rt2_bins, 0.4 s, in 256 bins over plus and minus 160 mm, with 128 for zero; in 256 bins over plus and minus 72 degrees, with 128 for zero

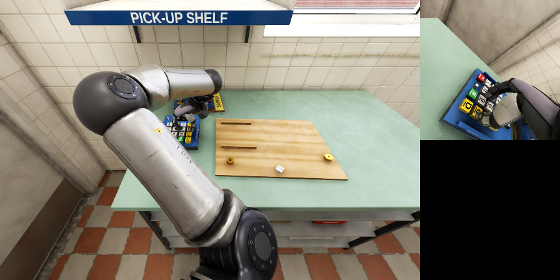R 342 -459 68, -4 -1 -100, 98 18 -4, 31, tips 13 17 104, 20 62 106, 6 61 106, -9 34 55. Base. Head -67 45. Camera 82 -77 458, 28 -65 -70, -92 -39 0

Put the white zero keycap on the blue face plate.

0 128 128 140 128 128 128 155 128 128 128 128 128 128 128 128 128 128 128 128 128 128 128 128 128
